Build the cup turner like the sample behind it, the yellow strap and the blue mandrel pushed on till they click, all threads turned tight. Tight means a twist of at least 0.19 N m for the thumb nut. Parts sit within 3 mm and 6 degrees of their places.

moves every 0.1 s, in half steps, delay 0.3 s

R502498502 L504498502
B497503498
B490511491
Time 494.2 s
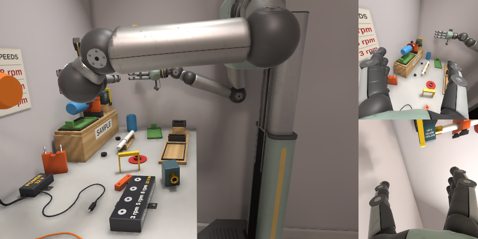C516 R440521559401507510489488401126t500425645i523574647m500574647r477574647e583548551 L437515405468507594594497533126t500576645i523426647m500426647r477426647e540491349

B480521482
B471531475
B465539470
B461544466
B460545464
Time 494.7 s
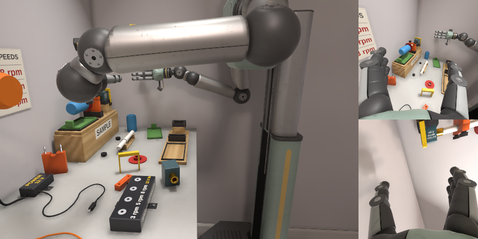C516 R453521557402508516483488402126t500425645i523574647m500574647r477574647e593548542 L441514403473507596596497527126t500576645i523426647m500426647r477426647e542491342

B461544465
R498502504 B465539469
B471532475
B480522482
B489512490
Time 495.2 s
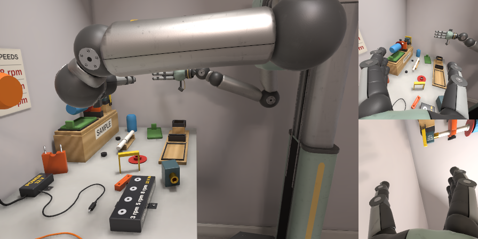C516 R480521548404507527472488405126t500425645i523574647m500574647r477574647e619548516 L451515396484507599599496516126t500576645i523426647m500426647r477426647e542491324

hold
hold
hold
hold
hold
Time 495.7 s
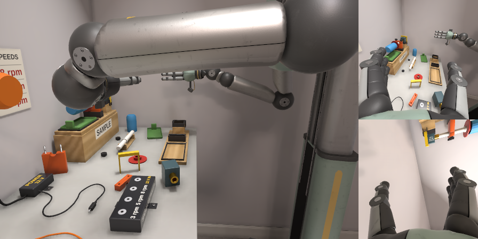C516 R488521546405507531469488406126t500425645i523574647m500574647r477574647e626548509 L453515395488507599599496512126t500576645i523426647m500426647r477426647e542491319

hold
hold
hold
hold
hold
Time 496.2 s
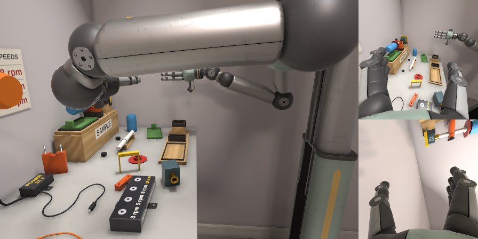C516 R488521545405507531469488406126t500425645i523574647m500574647r477574647e626548508 L453515395488507599599497512126t500576645i523426647m500426647r477426647e542491319

R498510500491502494500t500503500i500497500m500497500r500497500
R492522499479504484500t500507500i500493500m500493500r500493500
R484536501469506475500t500510500i500491500m500491500r500491500
R478548502462508468500t500510500i500490500m500490500r500490500
R476552502459510467500t500509502i500496501m500496501r500496501
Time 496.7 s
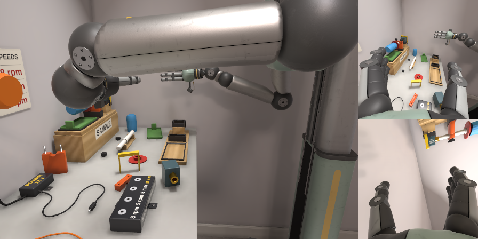C516 R487524545406515531467483407124t500428645i523570647m500570647r477570647e623549507 L453515395488507599599497512126t500576645i523426647m500426647r477426647e542491319

R476552502459512465500t500496499i500501499m500501499r500501499
R476552500459514465500t500498499i500499499m500499499r500499499
R475552498461516464500t500500498i500497499m500497499r500497499
R476552500461518464500t500504499
R476552504463520464500t500515502i500493501m500493501r500493501
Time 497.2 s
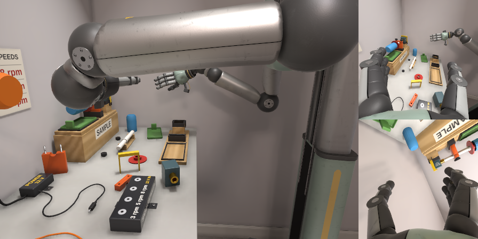C516 R480539545420553527450464421111t500434646i523563647m500563647r477563647e602550504 L453515395488507599599496512126t500576645i523426647m500426647r477426647e542491319

R474552505467522461500t500529502i500485502m500485502r500485502
R474552503468524461500t500499500i500501500m500501500r500501500
R474552503470526461500t500492498
R474552501470526461500
R474552501475528462500
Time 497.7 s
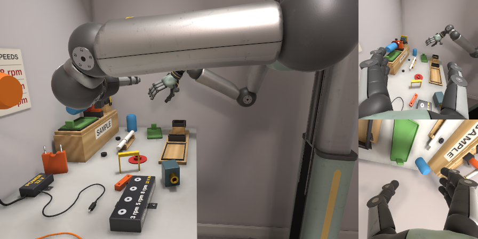C516 R473554545448584518424464446082t500452647i523552648m500552648r477552648e581544521 L453515395488507599599496512126t500576645i523426647m500426647r477426647e542491319

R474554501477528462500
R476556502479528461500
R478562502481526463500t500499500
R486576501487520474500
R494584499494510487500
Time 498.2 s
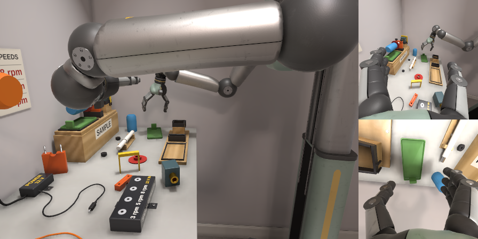C516 R466569545486599505404488476103t500439645i523560647m500560647r477560647e558532524 L453515395488507599599496512126t500576645i523426647m500426647r477426647e543491319

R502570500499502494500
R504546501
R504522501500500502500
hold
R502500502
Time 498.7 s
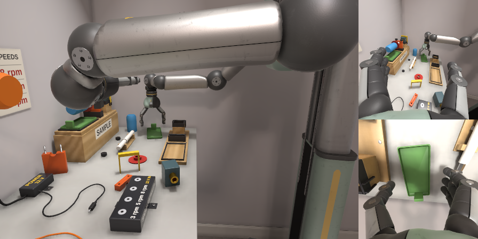C516 R464588545501600500401501485104t500438645i523560647m500560647r477560647e548525519 L453515395488507599599496512126t500576645i523426647m500426647r477426647e543491319

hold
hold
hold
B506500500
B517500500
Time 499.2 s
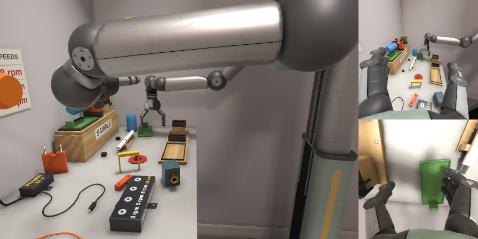C516 R464589545500600500401500485104t500438645i523560647m500560647r477560647e549525519 L453515395488507599599496512126t500576645i523426647m500426647r477426647e543491319

B527500500
B530500500
B523500500
hold
hold
hold
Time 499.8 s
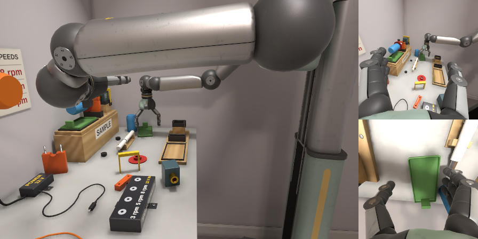C516 R452590548500600500401500485104t500438645i523560647m500560647r477560647e536525522 L441515398488507599599496512126t500576645i523426647m500426647r477426647e531491322

hold
hold
hold
hold
hold
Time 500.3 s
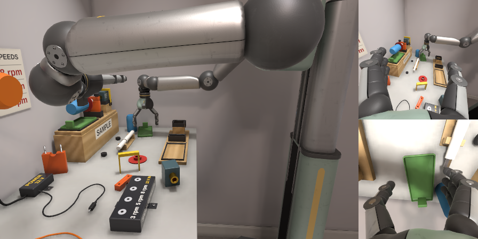C516 R454588547499600500401499485104t500438645i523560647m500560647r477560647e537525522 L443514397488507599599497512126t500576645i523426647m500426647r477426647e531491322

hold
hold
R502504510t500503500i500498500m500498500r500498500
R499514518t500504500
R499520516t500515501i500493501m500493501r500493501
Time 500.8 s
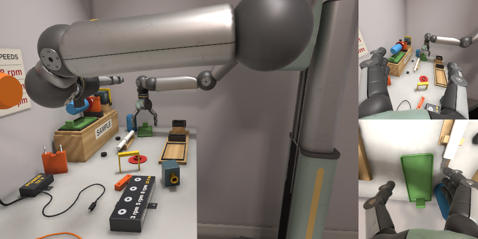C516 R452589547500600500401500485104t500438645i523560647m500560647r477560647e537526522 L441514398488507599599497512126t500576645i523426647m500426647r477426647e531491322

R502524512t500502500i500498500m500498500r500498500
R505526505500498500500t500509501i500495500m500495500r500495500
R504526501t500495500i500501500m500501500r500501500 L506496501
R502526500500500500500
R502524502t500495499i500502500m500502500r500502500
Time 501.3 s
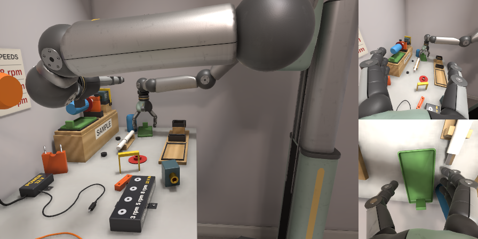C516 R452594551500600500401500485092t500446645i523555647m500555647r477555647e535524522 L441515398488507599599496512126t500576645i523426647m500426647r477426647e531491322

R502514502
hold
hold
hold
hold
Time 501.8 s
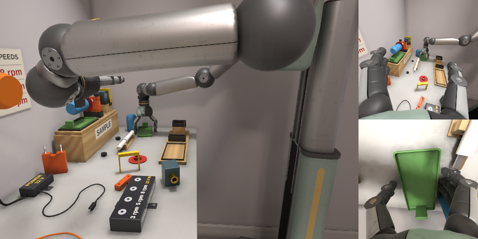C516 R452600551500600500401500485096t500442645i523556647m500556647r477556647e534522522 L441515398488507599599496512126t500576645i523426647m500426647r477426647e531491322

hold
R504496501
R507496503
hold
hold
hold
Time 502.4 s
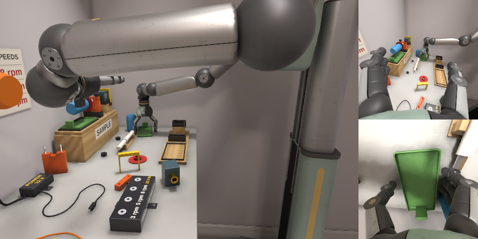C516 R452600551500600500401500485097t500442645i523556647m500556647r477556647e535523522 L441515398488507599599496512126t500576645i523426647m500426647r477426647e531491322

Rt500506500i500497500m500497500r500497500
Rt500507500i500496500m500496500r500496500
Ri500496500m500496500r500496500
Rt500503500i500496500m500496500r500496500
Ri500496500m500496500r500496500
Rt500501500i500496500m500496500r500496500
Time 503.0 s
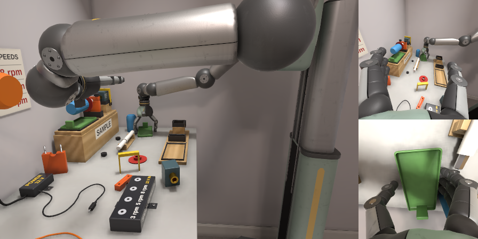C516 R452600551500600500401500485088t500447645i523553647m500553647r477553647e535523522 L441515398488507599599496512126t500576645i523426647m500426647r477426647e531491322

Rt500502500i500496500m500496500r500496500
Rt500503500i500496500m500496500r500496500
Rt500504500i500495500m500495500r500495500
R502494502t500499500m500500499r500501500
R502482502t500504501i500499500m500499500r500499500
